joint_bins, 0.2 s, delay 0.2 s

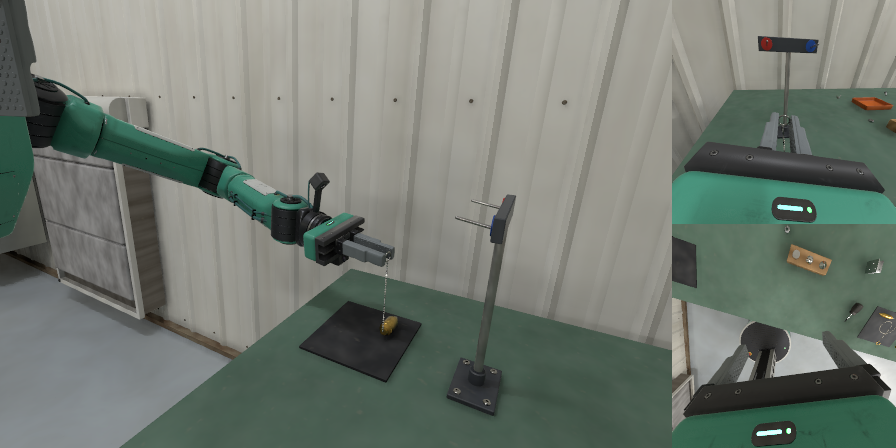R joints -23 134 38 109 -50 83 -140, 493 -302 1220, 0 0 -100, 0 -100 0, 110. L joints 59 41 -74 97 -22 -17 -99, 743 81 1000, 80 -60 -6, -60 -78 -14, 16. Torso joints 640. Base. Camera 682 -452 1217, -2 95 -30, 100 3 3

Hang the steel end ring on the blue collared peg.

128 128 128 128 128 128 128 255 127 128 134 130 129 117 132 19 128 128 128 128
